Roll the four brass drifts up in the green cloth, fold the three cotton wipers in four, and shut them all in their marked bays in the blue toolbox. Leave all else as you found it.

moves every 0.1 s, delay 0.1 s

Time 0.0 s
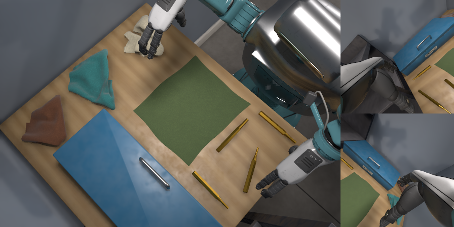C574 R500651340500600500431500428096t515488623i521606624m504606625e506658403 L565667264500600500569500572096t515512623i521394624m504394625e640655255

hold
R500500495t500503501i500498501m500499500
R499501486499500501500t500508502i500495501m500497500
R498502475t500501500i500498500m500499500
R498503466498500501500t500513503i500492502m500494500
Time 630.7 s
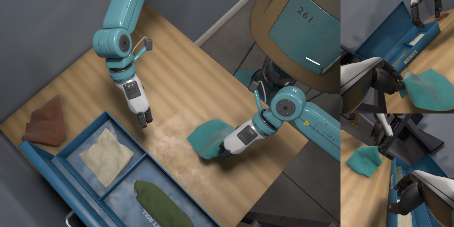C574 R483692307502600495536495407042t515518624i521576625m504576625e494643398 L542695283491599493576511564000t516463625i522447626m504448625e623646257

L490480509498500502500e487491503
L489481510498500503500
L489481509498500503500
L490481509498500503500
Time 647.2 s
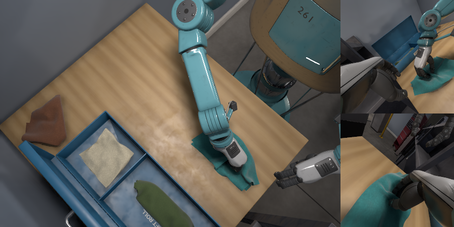C574 R551726279500600501563501423014t515530625i521560626m504558625e518662363 L581692265475597501583520552041t515481624i521425625m504425625e682636254

Rt500507499i500493499
R499505502t500508499i500492499m500494500
Rt500503499i500495499m500494500
Rt500503499i500497499m500494500
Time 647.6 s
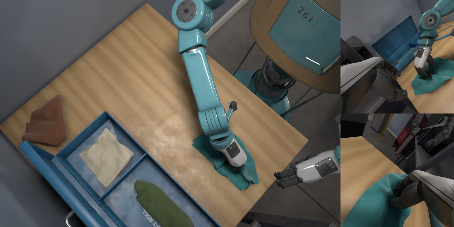C574 R551726279500600501563501423006t515533625i522555627m504552626e518662363 L581692265475597501583520552041t515481624i521425625m504425625e682636254

Rt500508498i499494498m500498499
Rt501512497i499491497m501498498
R499504502t501515496i499490497m501498498
hold
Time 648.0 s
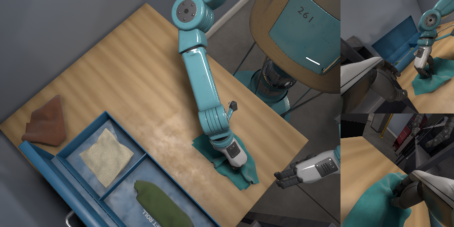C574 R551726279500600501563501423004t515533625i521555627m504550626e518662363 L581692265475597501583520552041t515481624i521425625m504425625e682636254

R499505501t501514496
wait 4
R500502500t501518494i498487495m500496497
R500502501t502520493i498486494m500495497
R500501501
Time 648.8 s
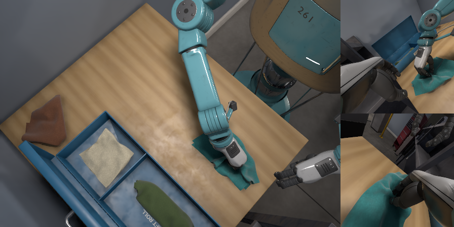C574 R551726279500600501563501423002t515535625i521554627m504550625e518662363 L581692265475597501583520552041t515481624i521425625m504425625e682636254

R499499501
R499496500
R499493500i500487495
R500491500
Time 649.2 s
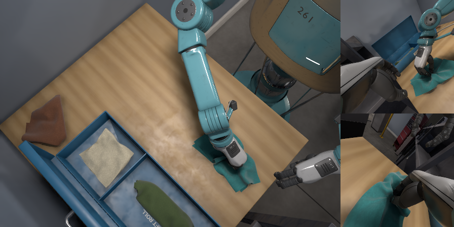C574 R550725280500600502563501423000t516537624i520552626m504551625e517661364 L581692265475597501583520552041t515481624i521425625m504425625e682636254

R500489500
R500488500
R500487500
R500486500
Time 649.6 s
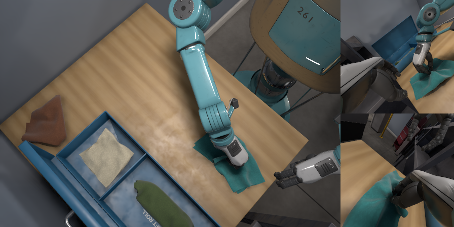C574 R550721280499600501563501423000t517537624i522552626m504551625e515659364 L581692265475597501583520552041t515481624i521425625m504425625e682636254

R500485500
R501486500
R500487500
R500489500
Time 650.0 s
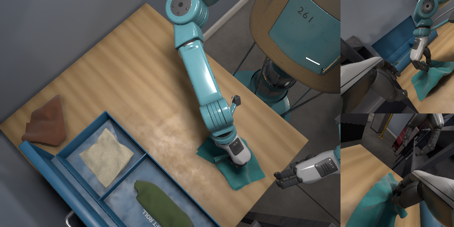C574 R551714280499600501563501423000t517537624i522552626m504551625e513657364 L581692265475597501583520552041t515481624i521425625m504425625e682636254

R500492500
hold
R500499500
hold
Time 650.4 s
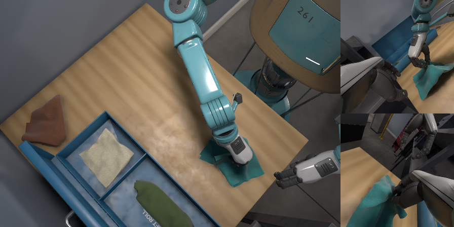C574 R551712280499600502563502423000t517537624i522552626m504551625e513656364 L581692265475597501583520552041t515481624i521425625m504425625e682636254

hold
R499496500
R498492500
R496487501499501500500
R494484502499502500500
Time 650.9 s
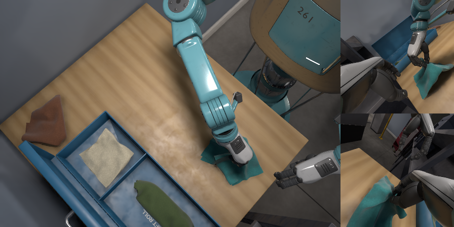C574 R550709280500600501563501422000t517537624i522552626m504551625e512654365 L581692265475597501583520552041t515481624i521425625m504425625e682636254

R493483502499502500500
R493483502
R493483502500502499500
R492483501e492489503
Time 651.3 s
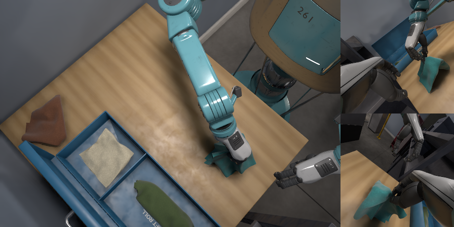C574 R547701281500600500561500421000t517537624i522552626m504551625e509652367 L581692265475597501583520552041t515481624i521425625m504425625e682636254

R492484502500502500500
R492484502500503500500
R491484502500503500500
R491484502500502500500
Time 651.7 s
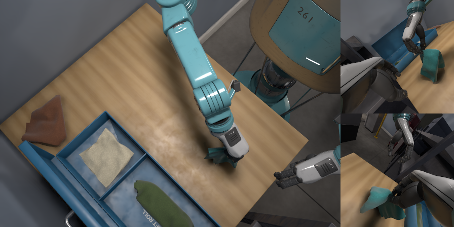C574 R543694282500600500558500418000t517537624i522552626m504551625e505647368 L581692265475597501583520552041t515481624i521425625m504425625e682636254

R491484502500502500500
R490484502500503500500
R490486502500503500500
R492488502500502500500
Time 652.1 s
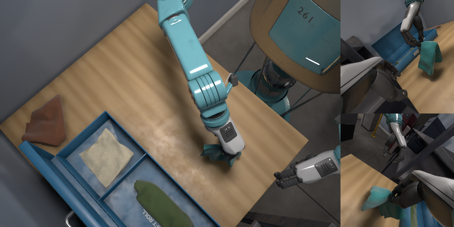C574 R539688282500600500555500416000t517537624i522552626m504551625e503644370 L581692265475597501583520552041t515481624i521425625m504425625e682636254

R494491502500502500500
R496494501
R498497500
R499499500
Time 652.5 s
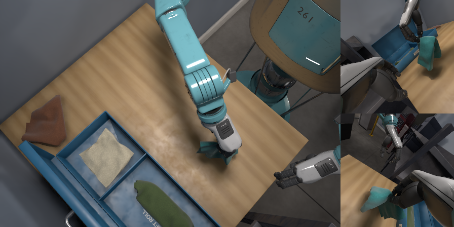C574 R537685283500600500553500415000t517537624i522552626m504551625e502643371 L581692265475597501583520552041t515481624i521425625m504425625e682636254

hold
hold
hold
hold
hold
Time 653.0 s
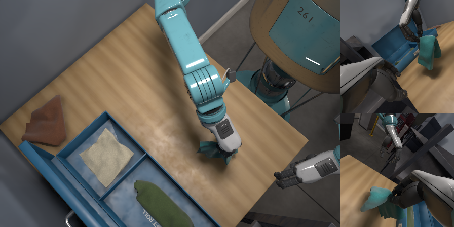C574 R537685283500600500553500415000t517537624i522552626m504551625e502643371 L581692265475597501583520552041t515481624i521425625m504425625e682636254

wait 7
R496499501500503500500
R491498502499505499500
R485497504498508499500
R481496505498510499500
